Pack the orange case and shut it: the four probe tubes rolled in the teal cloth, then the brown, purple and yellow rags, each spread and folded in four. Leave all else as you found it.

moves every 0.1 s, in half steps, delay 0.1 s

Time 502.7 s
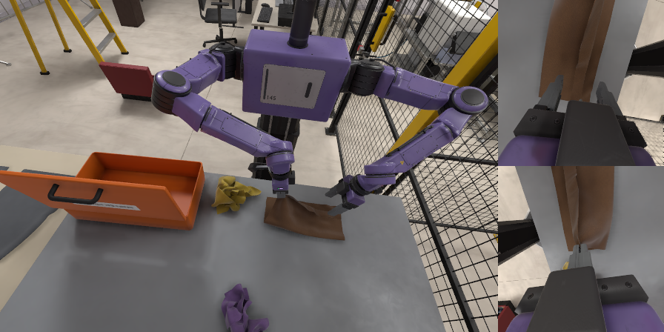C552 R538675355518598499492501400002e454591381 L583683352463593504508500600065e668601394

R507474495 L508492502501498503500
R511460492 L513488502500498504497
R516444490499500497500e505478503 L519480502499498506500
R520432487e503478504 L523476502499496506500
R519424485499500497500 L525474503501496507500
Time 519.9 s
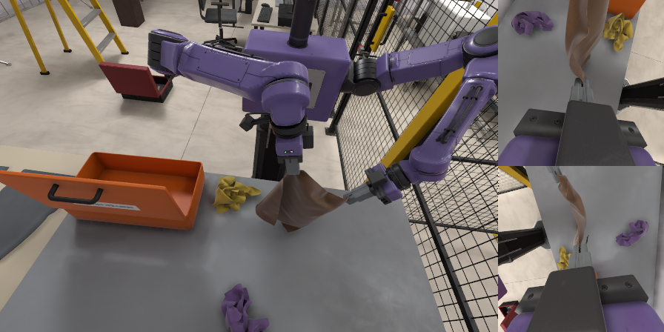C552 R533610332525597496487499401002e456569388 L581645334434575493496505600002e657563399

R495528491500502504500 L529470472500508473500
R496528489500502504500 L527470473501508471500
R498528490500500504500 L525468472501508471500
R498530490 L524468474502508472500
R497532492500500504500 L522468473502508472500
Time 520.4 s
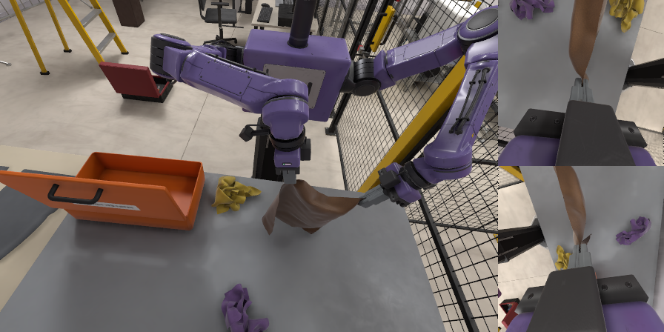C552 R532617329522598497486500401002e457571386 L588638327454589497503505600002e644551397

R498532490e504516491 L522468473501508470500
R500532491500500504500e505518489 L520466472501508470500
R501532489500500504500 L518464471501508471500
R504534491 L516464472501508471500
R507530490500500504500 L514468476501506474500
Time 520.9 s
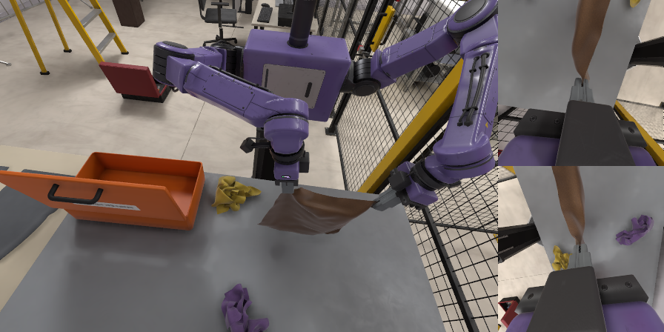C552 R532624327518598497486500401002e459575384 L592630321475597501510502599002e632545394

R508526493 L511474481502506479500
R505518494 L507482486501504485500
R504512497 L504488491500502491500
L503492495
L501496498
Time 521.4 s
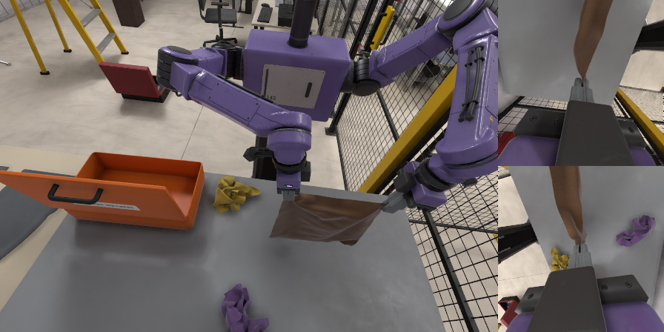C552 R533628326517598497486500401002e461576382 L594626318486599502513500599002e626544392

hold
hold
hold
hold
hold
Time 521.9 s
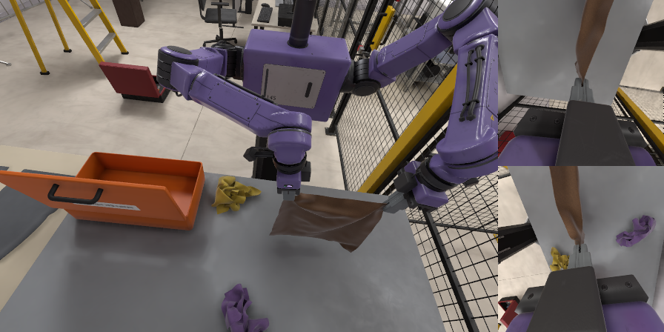C552 R533628326517598497486500401002e461576382 L594626317486599502513500599002e626544392

hold
hold
hold
hold
hold
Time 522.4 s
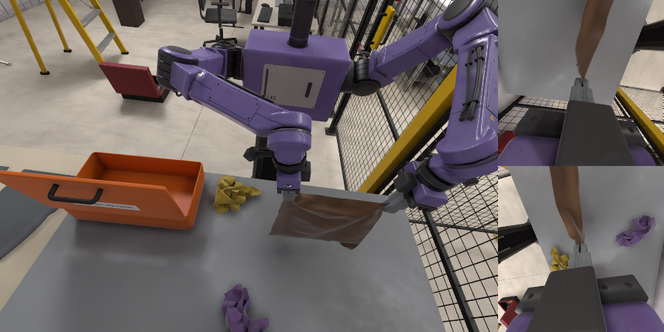C552 R533628326517598497486500401002e461576382 L594626317486599502513500599002e626544392

hold
hold
hold
hold
hold
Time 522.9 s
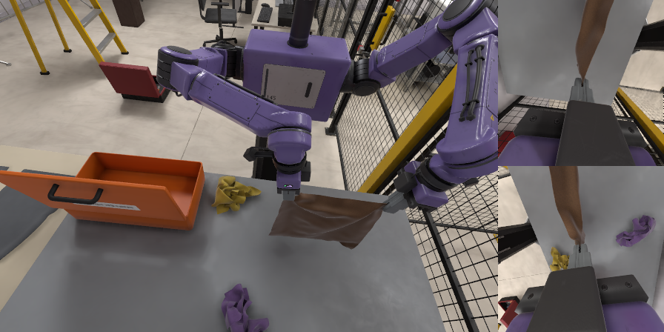C552 R533628326517598497486500401002e461576382 L594626317486599502513500599002e626544392

hold
hold
hold
hold
hold
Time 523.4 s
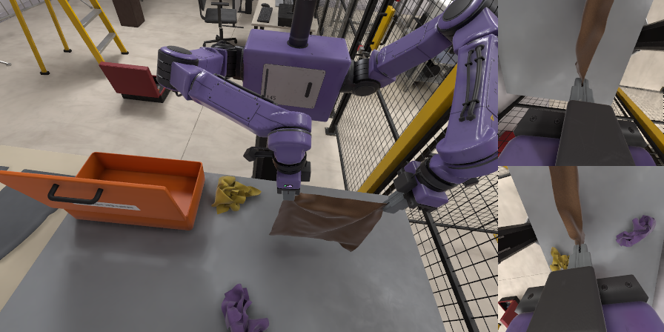C552 R533628326517598497486500401002e461576382 L594626317486599502513500599002e626544392

hold
hold
hold
hold
hold
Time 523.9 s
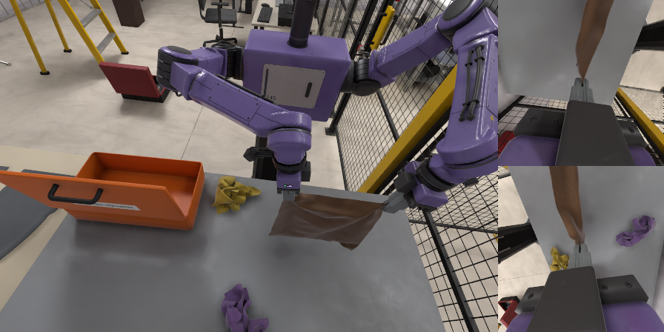C552 R533628326517598497486500401002e461576382 L594626317486599502513500599002e626544392

hold
R500504500 L502504501
R499508502 L501510503500502500500
R497518505 L503522504
R498526508 L504532506
R497536514 L505542512
R499544520502500501500e487518498 L506548516
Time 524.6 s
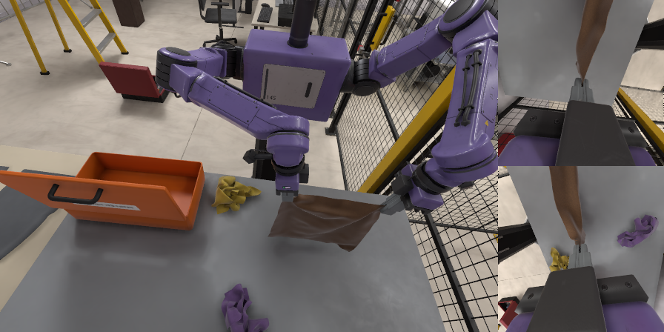C552 R533632327517598497486500401002e460577382 L595630318486599502514500599002e626545392

R502548528e482520500 L506550525
R504548533e481518502 L504548533
R506546538e483512503 L506546538
R506546543e483512503 L506546543
R506546543 L505544545500502500500
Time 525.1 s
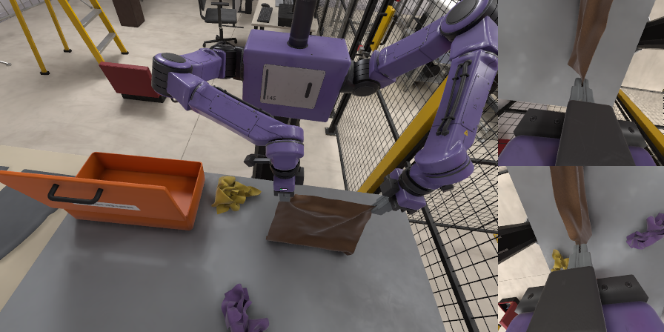C552 R534643333517599498486500401002e456580382 L596641325486599502514500599002e628545392

R506544543 L506544543
R504544542 L507544541
R506544543 L506544543
R505544545 L506542543
R505542545e488514501 L505542545
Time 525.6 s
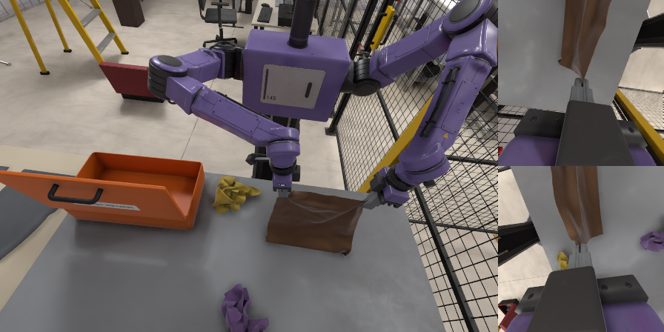C552 R535654344517599498486500401002e453583383 L597653335486599502515500599002e631545394

R505542545e491514500 L507542546
R505542545e494514499 L507542546
R506542543e496512498 L508540544
R507542546e496512498 L508540544
R507540546e499512497 L505542545
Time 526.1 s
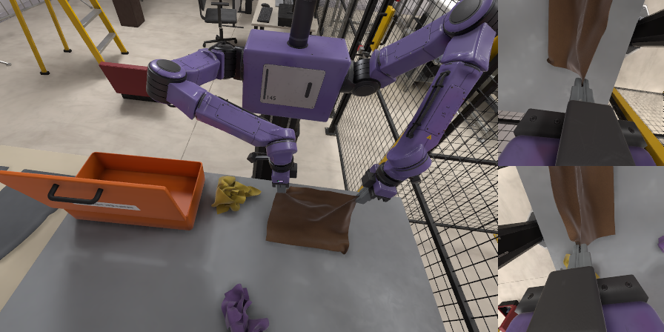C552 R536663353517599498486500401002e452585383 L599661344486599502515500599002e631545395

R507540546e499512497 L505542545
R505540545e502512496 L505540545
R505540545e502512496 L507540546
R505534540e504510495 L507534541
R504528533e502510496 L504528533
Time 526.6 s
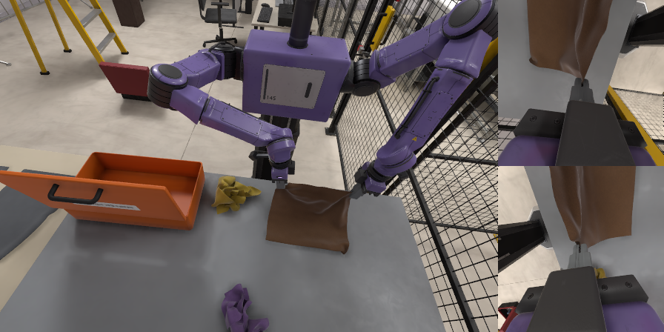C552 R538673364517599498486500401002e452589382 L600671355486599502515500599002e630546393

R503518521 L503518521
R502514514 L502512514
R501506507 L501506507
hold
hold
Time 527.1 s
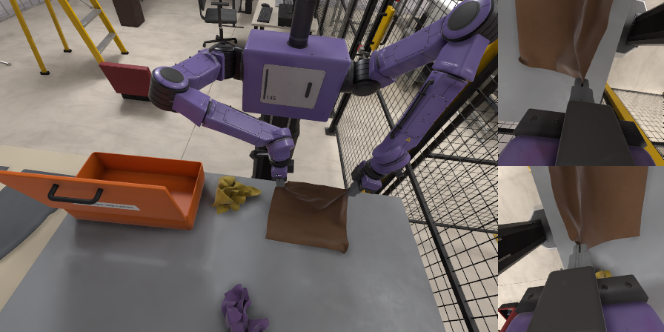C552 R538676367517599498486500401002e453590382 L601674358486599502515500599002e630546392

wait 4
L499498497
R499498497501502498500 L499498493503500499500
R497494492503502499500 L498496486505500498500
R496490485507500499500 L495494478507500499500
R493490477510500498500 L494492466509498500500
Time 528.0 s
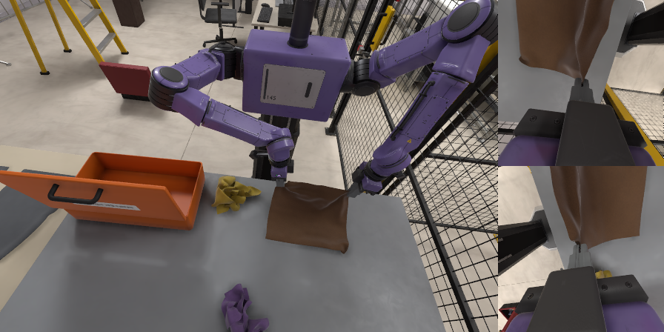C552 R538675366517598500486502401002e452590382 L600673356487599504514498599002e630547391

R494490471512500499500 L494492457512498499500
R495494464512500497500 L494496453514500498500
R494496462514500498500 L494500453514500498500
R494500457514500498500 L494504453514500498500
R494502453514500498500e508526493 L494506453514500498500
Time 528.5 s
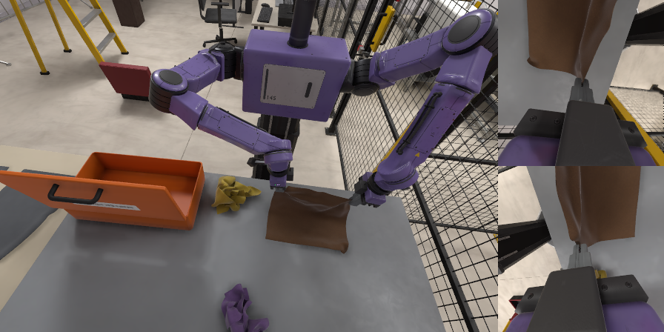C552 R537673359519598509486512402002e452591382 L599673347488598513514488598002e630551385

R494504453515500496500 L493510454514500498500
R492506452515502496500 L493512454514500498500
R493510454516502499500 L492516456516500499500
R493514454516500499500 L494518457516500499500
R494520457514500498500 L495522460514500498500
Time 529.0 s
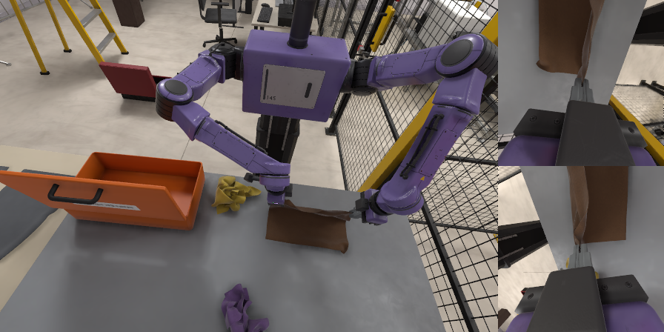C552 R535675348521595522486525404002e456598379 L598676336490596527513475596002e626562374

R494524457514500498500 L495524460514500498500
R494526462514500498500 L493526463514500498500
R493528463514500498500 L495528464514500498500
R495532464512500497500 L496532467514500498500
R496536467512500497500 L497536470512500497500
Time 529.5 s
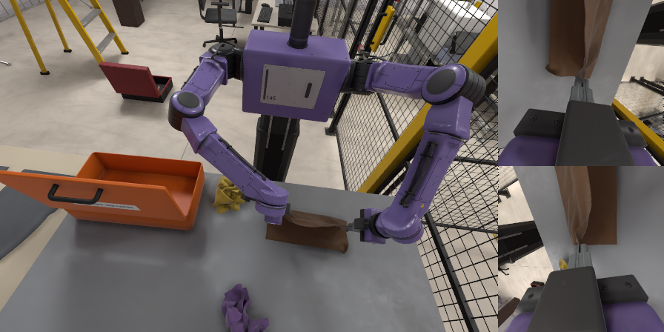C552 R534680339522592532487535407002e462603377 L597681328491593537513465593002e622571367

R497538470512500499500 L496538471512500499500
R496540471512500499500 L497538474510500498500
R496542476509500500500 L496540476510500498500
R497542479507502499500 L496542480507500499500
R497538483504502500500 L497538483505498498500
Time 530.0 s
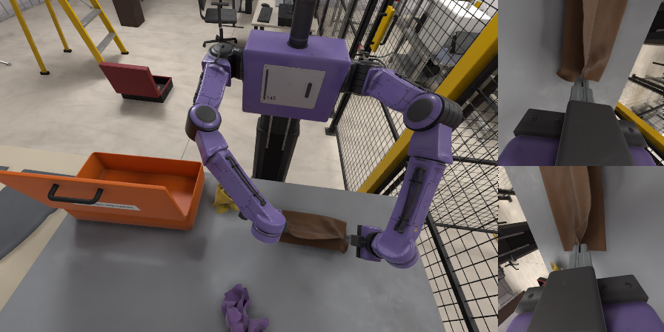C552 R533690332524588541487544411002e475614375 L596691321493589546513455589002e615589359

R497532488504500500500 L499532488504498500500
R497524492 L499522493
R500516496503500499500 L500514496502500501500
hold
L500502500
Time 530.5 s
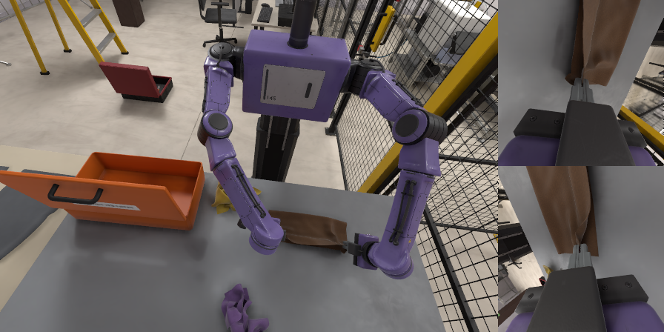C552 R533695330524587543487547412002e481618376 L596696319492588548512453588002e613596358

hold
R499500502
hold
hold
R499496502499500502500 L499494502
R499488502497500501500 L500488504498500499500
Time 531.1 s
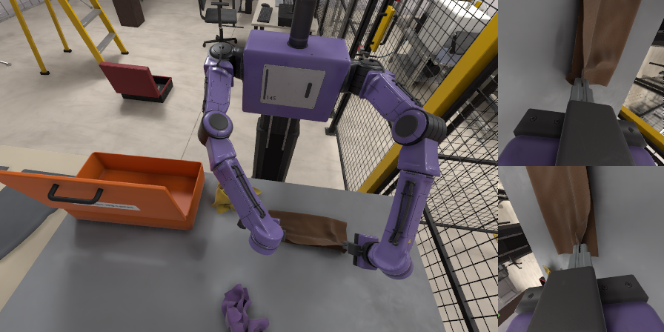C552 R533695330524587543487547412002e481619376 L596696319492588548512454588002e613596358

R498478504495498502500e470484501 L501476507494502499500
R497466507492498503500 L502464510492502498500
R497450512488498505500 L501450516487502498500
R495440515484498506500 L503440521485500499500
R496434518484498506500 L504434524483502498500
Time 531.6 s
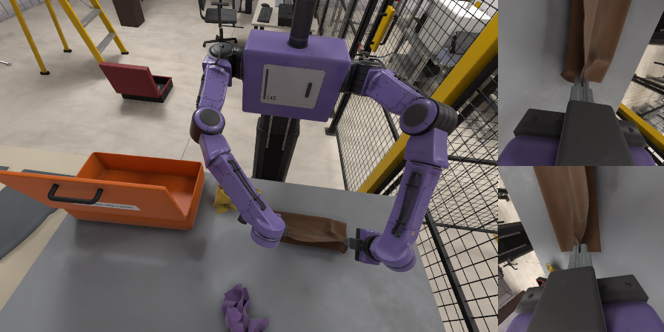C552 R532690331522590539487542410002e475614375 L596690321493590543512458590002e615587360

R498434521484498506500 L505432527483502498500
R501434525487498505500e458450509 L506432529485502499500
R502436528488498503500 L505434531487500500500
R504438533488500501500 L506436534488500501500
R505438536488500501500 L504438538490500502500
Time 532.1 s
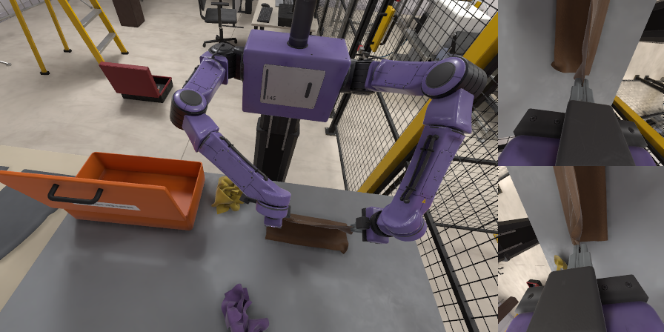C552 R532674337517595526487528405002e462598377 L597674328494595529513471595002e622563371

R506438538490500502500 L505438540490500502500
R505438540490500502500 L505438540490500502500
R506438543490500502500e473454518 L505438540490500502500
R506440543490500502500e473458520 L505440540490500502500
R506440543490500502500e477458520 L505440540491502500500
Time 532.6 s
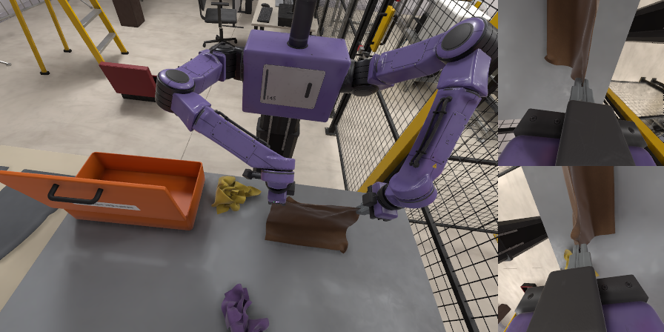C552 R533661345516597518486520403002e456589380 L598661336492597522513479597002e626552382

R504440542490500502500e481458520 L505440540491502500500
R505438540490500502500 L506438538491500500500
R506440538493498501500 L505440536491500500500
R504452529495500502500 L504452529495500502500
R502468519496500500500 L502468519497500501500
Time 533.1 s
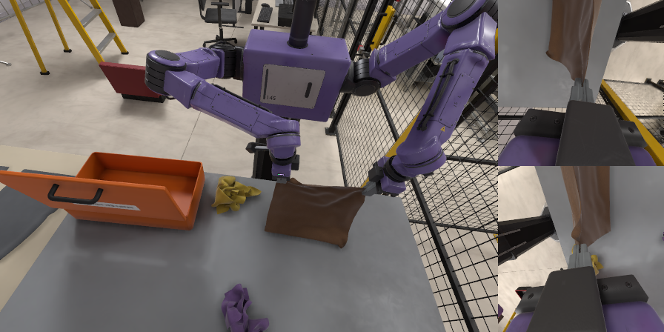C552 R535646355515598510486512402002e452577386 L599646345492599513514488598002e631541401

R502480510 L501480512
R503484508 L501484507497500501500
R501484507497500501500 L497486514499502502500e520500519
R502482510 L492486525505504503500e590546506
R503482512497500501500 L498482519500502500500e655608497
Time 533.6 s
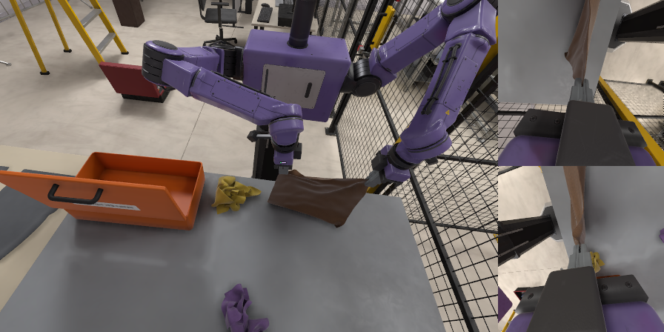C552 R535641357515599508486510401002e451574387 L599641349491599512515489598002e637542406

R505470518495500502500 L509468509491498500500e660626509
R507456526493500501500 L514454511487496500500e635632519
R506442534492500503500 L510442525489498499500e601624520
R501438538493498501500 L505436536491500500500e576616517
R500442536493500501500 L503440535491500500500e549590513
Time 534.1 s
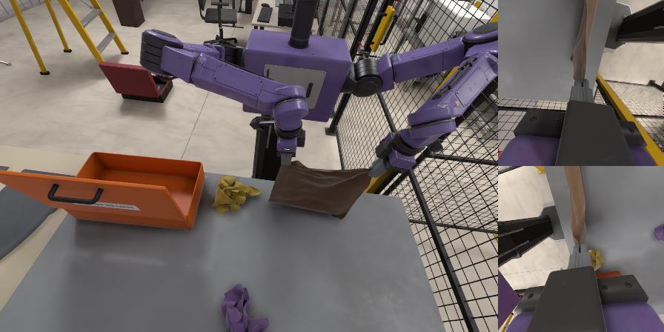C552 R536632363514599503486505401002e450568392 L600632353490599507514495599002e666571409

R502450528493500501500 L502450528494500499500e531558510
R504464520 L504466520496500498500e515534505
R501478512497500501500 L503478512e508518502
R499488506 L501488507500500500500e504508502
hold
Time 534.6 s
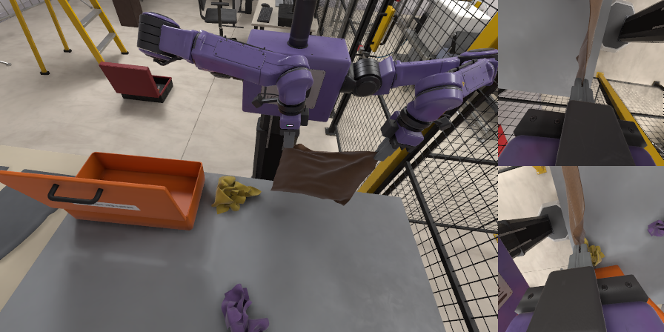C552 R537624368513599499486501401002e450563395 L601623358490600502514499599002e671580410

hold
hold
hold
hold
hold
